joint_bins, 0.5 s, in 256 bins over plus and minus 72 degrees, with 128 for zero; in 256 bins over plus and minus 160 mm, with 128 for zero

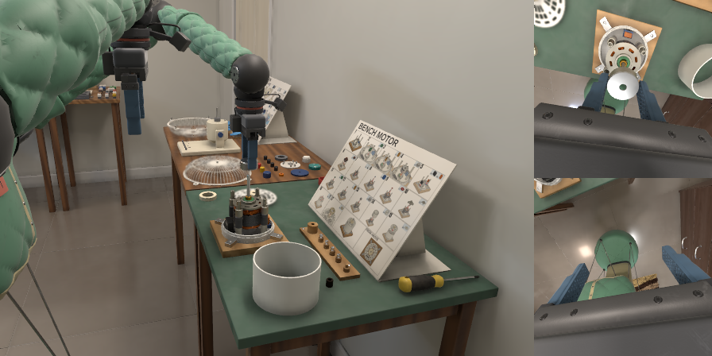R joints 127 54 -87 132 -51 100 -98, 454 -183 369, 0 0 -100, 0 -100 0, 110. L joints 124 29 -114 108 117 -76 75, 694 24 212, 0 0 -100, 9 -100 0, 43. Torso joints 516. Camera 511 -948 540, 21 91 -35, 98 -22 3

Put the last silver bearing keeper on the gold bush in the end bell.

128 128 128 128 128 128 128 255 124 128 126 130 123 132 130 77 128
